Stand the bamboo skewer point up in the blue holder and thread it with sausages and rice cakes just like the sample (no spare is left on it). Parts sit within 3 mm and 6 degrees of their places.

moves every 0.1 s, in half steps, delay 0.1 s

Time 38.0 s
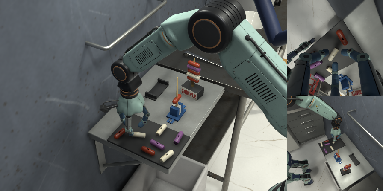C540 R483714460500600500519500598038t500473647i523513647m476514647e536595421

R522534505
R512534503
R504528502
R502520501
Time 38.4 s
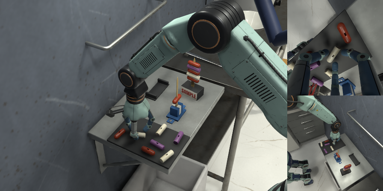C540 R486721461499600500519500598038t500473647i523513647m476514647e536597423

R502510501
hold
Rt500505500i496498500m504498500
hold
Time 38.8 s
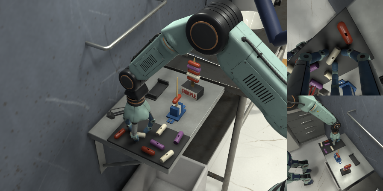C540 R486722461499600500519500598037t500474647i523513647m477513646e535598423

Rt500505500i496498500
Rt500505500i496498500m504498500
Rt500505500i496498500m504498500
Rt500501500i496498500m504498500
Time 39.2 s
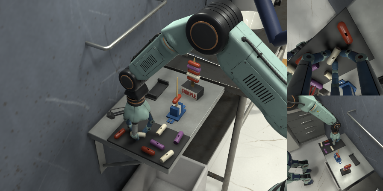C540 R486722461499600500519500598027t500479647i519511647m481511647e535598423

Ri501500500m504497500
Ri501500500m504497500
Rm504497500
Ri499499500m501499500
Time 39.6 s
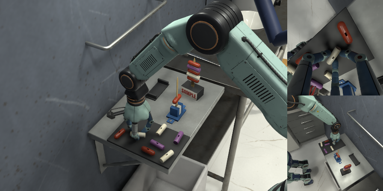C540 R486722461499600500519500598025t500479647i518511647m484510647e536597424

Rt500505498i495497498m504497498
Rt500507497i492495496m506496496
Ri494496497
Rm504496498
